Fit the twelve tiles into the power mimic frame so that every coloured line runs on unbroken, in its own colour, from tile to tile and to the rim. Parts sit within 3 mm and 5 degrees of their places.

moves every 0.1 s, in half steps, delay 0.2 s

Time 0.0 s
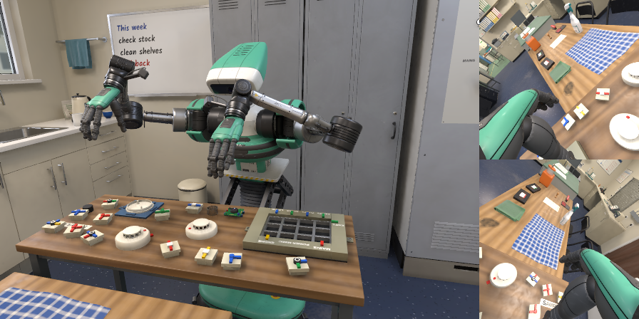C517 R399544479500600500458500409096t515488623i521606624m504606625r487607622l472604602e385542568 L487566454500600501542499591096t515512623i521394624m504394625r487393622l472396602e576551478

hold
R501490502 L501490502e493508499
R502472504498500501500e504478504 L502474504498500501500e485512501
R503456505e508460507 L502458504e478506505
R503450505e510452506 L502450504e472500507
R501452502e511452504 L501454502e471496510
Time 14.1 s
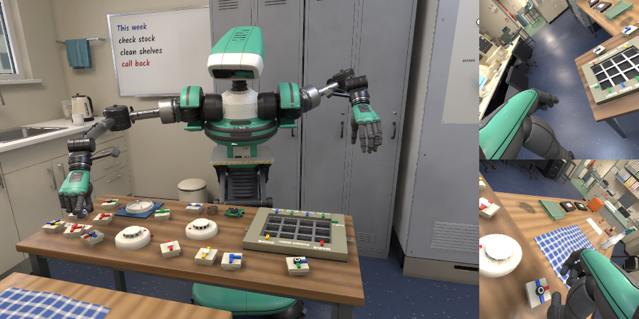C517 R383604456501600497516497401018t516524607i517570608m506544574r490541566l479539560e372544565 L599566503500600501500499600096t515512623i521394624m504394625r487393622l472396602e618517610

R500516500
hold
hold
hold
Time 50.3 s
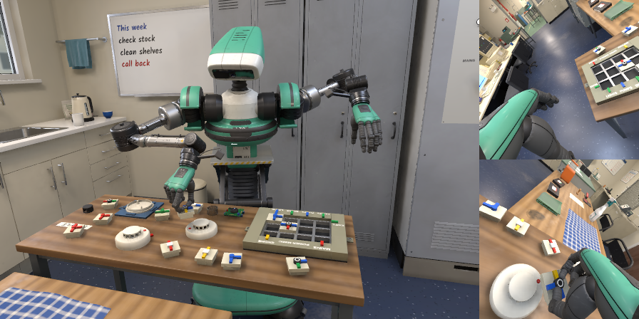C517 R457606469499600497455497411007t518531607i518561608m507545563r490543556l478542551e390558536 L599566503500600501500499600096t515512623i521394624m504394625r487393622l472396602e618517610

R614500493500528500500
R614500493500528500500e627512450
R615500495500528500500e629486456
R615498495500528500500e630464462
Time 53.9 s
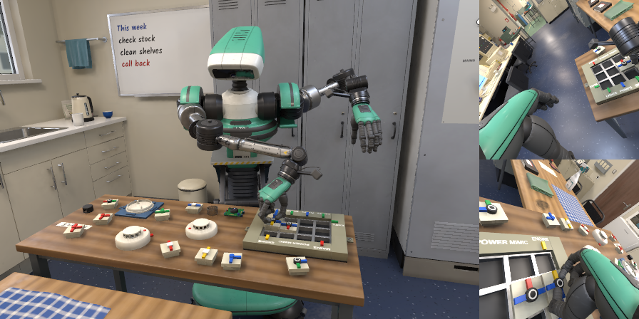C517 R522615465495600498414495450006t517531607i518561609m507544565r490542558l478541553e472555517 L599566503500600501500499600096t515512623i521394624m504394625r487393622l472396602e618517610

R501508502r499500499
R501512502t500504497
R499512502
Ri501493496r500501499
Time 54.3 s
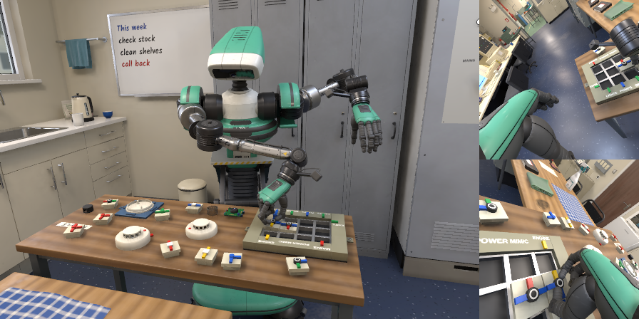C517 R522617465495600498414495450007t517531606i518561609m507545563r490543557l478541552e472556517 L599566503500600501500499600096t515512623i521394624m504394625r487393622l472396602e618517610

R500504500
Rm500500499l500501499
hold
Rt500503499i501494498
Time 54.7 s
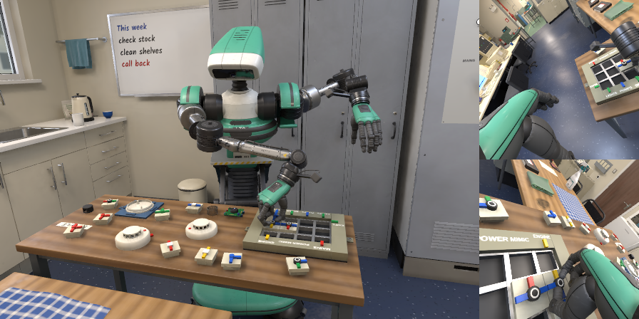C517 R522618465495600498414495450007t517532606i518561608m507545563r490543556l478541551e472557517 L599566504500600501500499600096t515512623i521394624m504394625r487393622l472396602e618517610

Rt500501499i500498499m500500501l500499500
Rt500499500i500501500m500500501l500499501
Rt500498500
Rt500497500i500502500
Rt500497500i500503500
Rt500494502i499508501m500499502r500499501l501500501
Rt499492501i498509500m500499505r500500503
Rt499492501i498509500m500500506r500499504l501498504
Rt499493501m500500506r500496505l500499503
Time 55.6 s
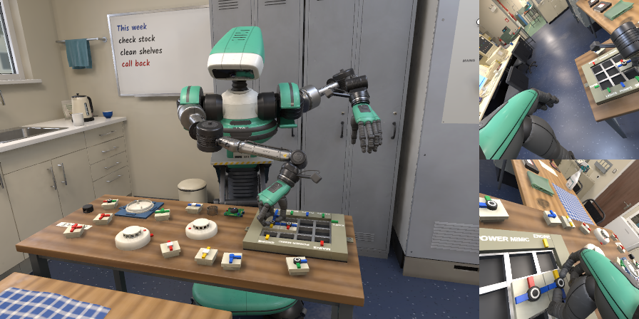C517 R522618465495600498414495450012t517528606i518565608m507545564r490543556l477541552e472557517 L599566503500600501500499600096t515512623i521394624m504394625r487393622l472396602e618517610

Rt500495501i500499500m500500505r500498506l501499505
Rt500498501i500499500m500499505r500499506l501499505
R501500502t501503500i501496499m500499502r500500503l501499503
R500488500t501506499i501495498m500500497r500501498l500500499
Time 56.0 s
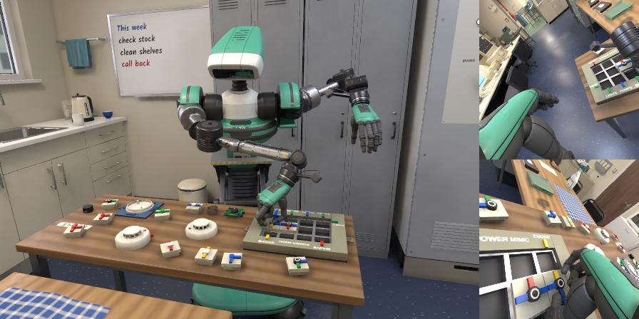C517 R522618465495600498414495450022t516521606i516573608m507544571r490540562l478540556e472557517 L599566503500600501500499600096t515512623i521394624m504394625r487393622l472396602e618517610

R500474500t501507499i501494498m500500497r500500497l501500497
R496452499m500500497r500500497l501501497
R487438499t500498501i499503501m500500503r500500502l500500502e477468484
R466444497499500498500i499504502r500500502
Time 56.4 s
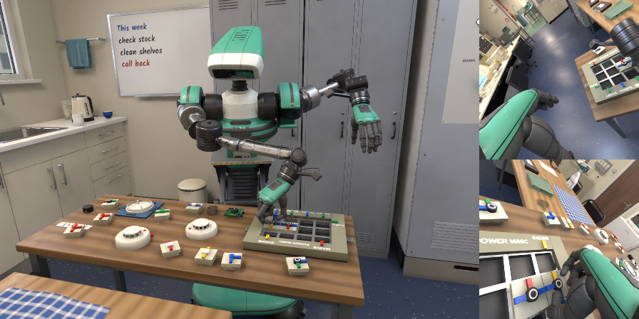C517 R522615465495600498414495450015t517526605i518567606m507544571r490541563l479539557e471556517 L599566503500600501500499600096t515512623i521394624m504394625r487393622l472396602e618517610

R443462495499502498500l500499502
R417480492501504498500r500500502l500500501e411490477
R400492491501504498500e401476480
R393498490500504500500e399458487
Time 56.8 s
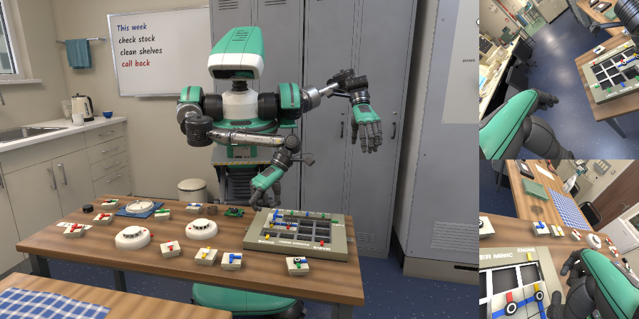C517 R515604464496600497414495450017t517525606i517570608m507544574r490540565l478539559e461551512 L599566503500600501500499600096t515512623i521394624m504394625r487393622l472396602e618517610

R394498492500504500500e407448495
R394500492502504499500e410450504
R393498490502504499500e417458509
R393500490502506499500e419476514
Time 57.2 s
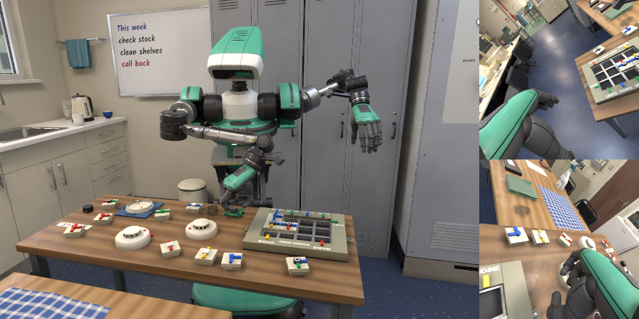C517 R493604462497600497412496452018t517524606i517570608m507544574r490540566l478539559e440543509 L599566503500600501500499600096t515512623i521394624m504394625r487393622l472396602e618517610

R394500492e419488521
R395496490500504500500e422490526
R394500492501504502500e427494529
R394500492501504502500e430494532
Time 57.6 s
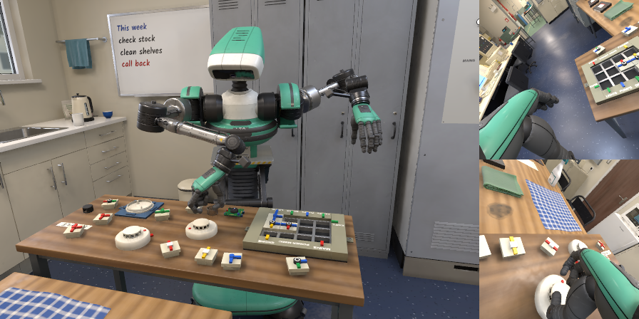C517 R470604460498600498411497455018t517524606i517570608m507544574r490540566l478539559e421537513 L599566503500600501500499600096t515512623i521394624m504394625r487393622l472396602e618517610

R395498490500504500500e435494535
R395500490500504500500e435496541
R393500490500504500500e441498541
R394500492500504500500e445498542
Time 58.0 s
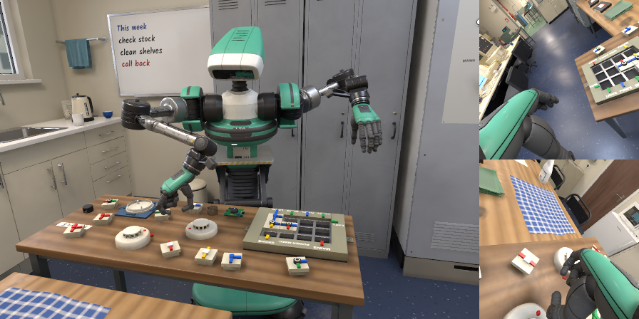C517 R447603458497600499409497458018t517524606i517570608m507544574r490540566l478539559e405535520 L599566503500600501500499600096t515512623i521394624m504394625r487393622l472396602e618517610

R396498492498504501500e451502541
R395498490499504502500e457510539
R395500490501504502500e463510537
R398500491500504500500e465504539
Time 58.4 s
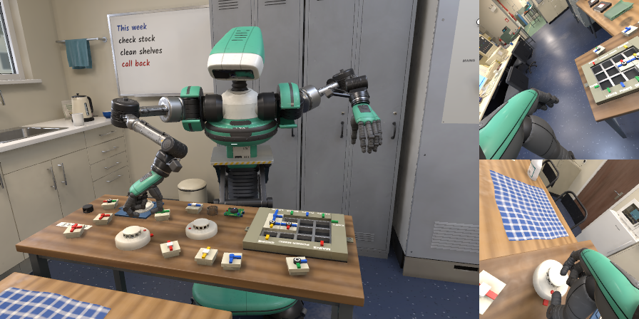C517 R424603456498600498408497460018t517524606i517570608m507544574r490540566l478539559e393535529 L599566503500600501500499600096t515512623i521394624m504394625r487393622l472396602e618517610

R407500493498504501500e472502533
R430498495498504501500
R455498496
R479500498
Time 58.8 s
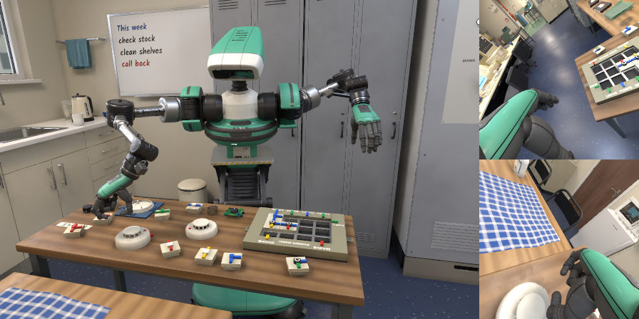C517 R405604454497600499407497463018t517524606i517570608m507544574r490540566l478539559e386537537 L599566503500600501500499600096t515512623i521394624m504394625r487393622l472396602e618517610

R494500500
hold
hold
hold
B500501500
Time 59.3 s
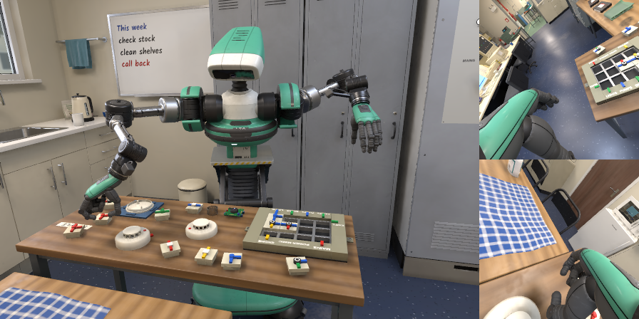C517 R396604453497600498407497464018t517524606i517570608m507544574r490540566l478539559e384537539 L599566503500600501500499600096t515512623i521394624m504394625r487393622l472396602e618517610

B502507500
B505519501
B509533501
B512545501
B514554501
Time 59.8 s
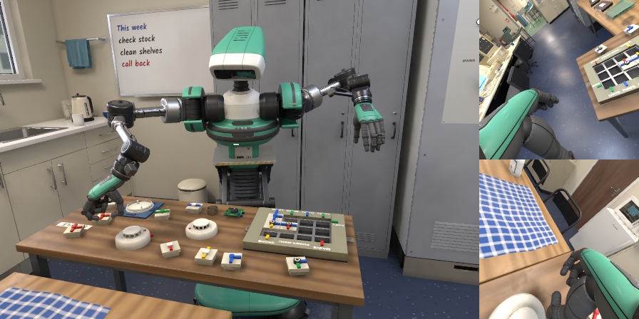C517 R401604452498600498407497464018t517524606i517570608m507544574r490540566l478539559e388537538 L602565503501600501500499600096t515512623i521394624m504394625r487393622l472396602e622517609

B515558501
B515558501
B515555501
B513549501
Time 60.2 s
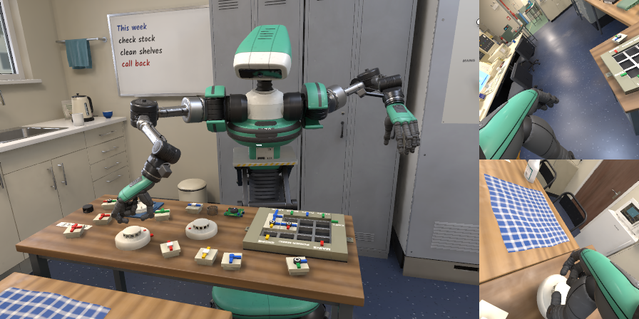C517 R423603446497600498407497464018t517524606i517570608m507544574r490540566l478539559e410537532 L625566497500600501499499600096t515512623i521394624m504394625r487393622l472396602e643517604

B510539500
B507527500
B504513500
hold
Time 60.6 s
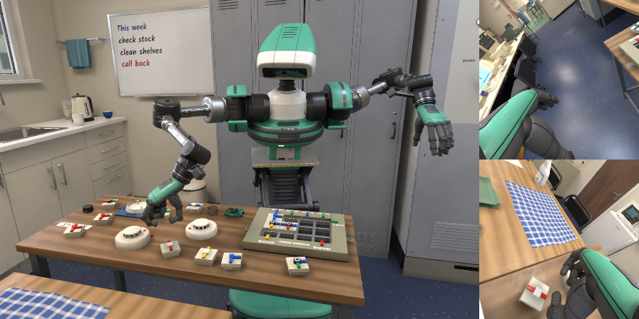C517 R447603440496600499407496464018t517524606i517570608m507544574r490540566l478539559e432537526 L649567491499600501499499600096t515512623i521394624m504394625r487393622l472396602e665517599

hold
hold
hold
hold
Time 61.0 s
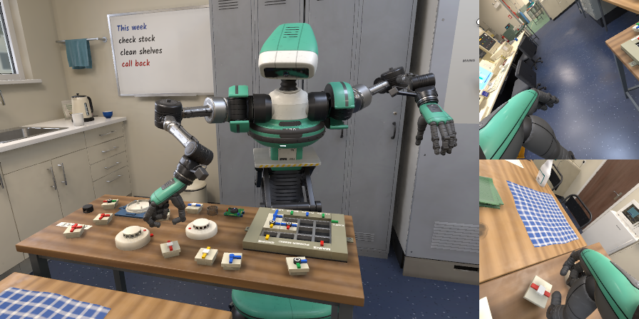C517 R447604440497600498407497464018t517524606i517570608m507544574r490540566l478539559e435537525 L649566491500600501499499600096t515512623i521394624m504394625r487393622l472396602e668517598

hold
hold
hold
hold
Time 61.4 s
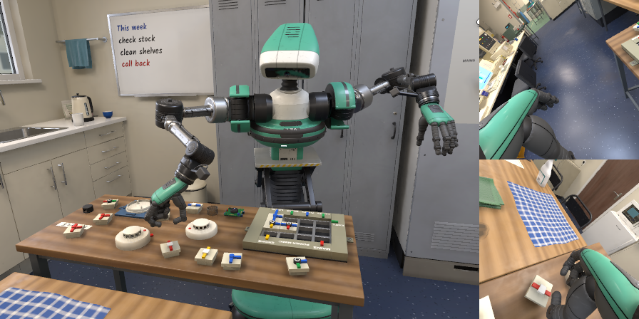C517 R448603440497600498407497463018t517524606i517570608m507544574r490540566l478539559e435537525 L650566491500600501499499600096t515512623i521394624m504394625r487393622l472396602e668517598

R502504499
R502512499
R500522500
R500528500
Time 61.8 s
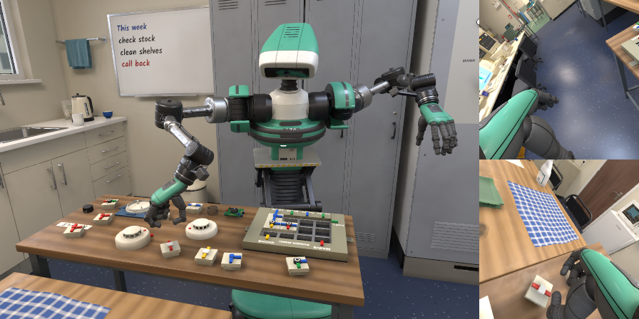C517 R448604439497600498407497463018t517524606i517570608m507544574r490540566l478539559e435537525 L649566491500600501499499600096t515512623i521394624m504394625r487393622l472396602e668517598

R500526500
R500516500
R500508500
hold
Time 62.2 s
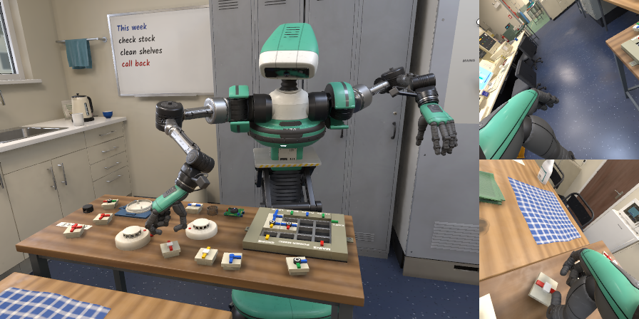C517 R448610439497600498407497464018t517524606i517570608m507544574r490540566l478539559e435539524 L649566491500600501499499600096t515512623i521394624m504394625r487393622l472396602e668517598

hold
hold
R499506498
R501514498501500502500
R501524496
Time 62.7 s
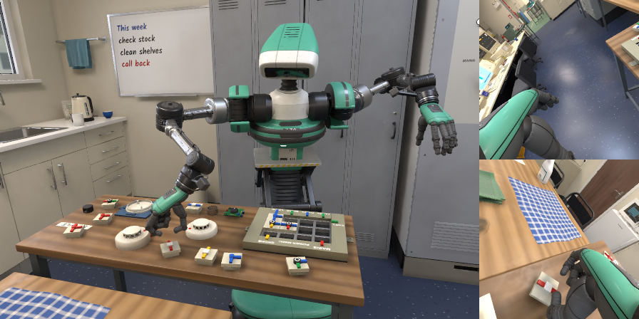C517 R448610439497600498407497463018t517524606i517570608m507544574r490540566l478539559e436539524 L649566491500600501499499600096t515512623i521394624m504394625r487393622l472396602e668517598

R498532494
R497532497
R499526498
R500518500
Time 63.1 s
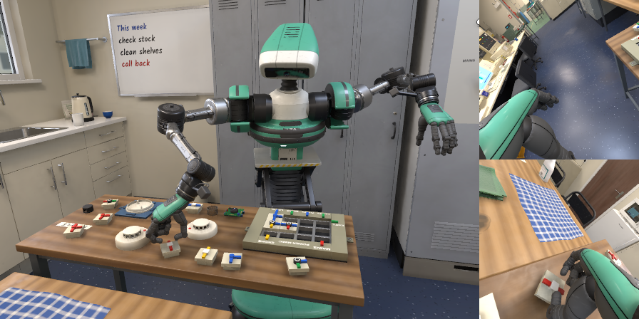C517 R447616438496600499407496463018t517524606i517570608m507544574r490540566l478539559e437541522 L649566491500600501499499600096t515512623i521394624m504394625r487393622l472396602e668517598

R501512502
hold
R500504500502500499500
hold
